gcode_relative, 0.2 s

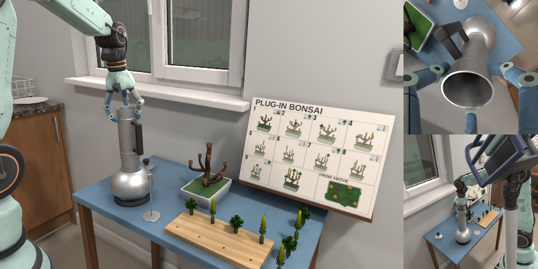R 392 118 317, 13 0 -99, -34 94 -5, 64, tips 0 -43 146, 34 20 147, -32 19 147. Base. Camera -128 -653 560, 72 61 -33, 65 -76 2

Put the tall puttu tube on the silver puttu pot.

G91 G1 X-2.9 Y-5.1 Z25.9 A-0.1 B0.5 C-0.5 S71.5
M100 (thumb) 0.0 -5.0 0.3
M100 (index) 5.4 3.2 0.4
M100 (middle) -6.4 3.5 0.1
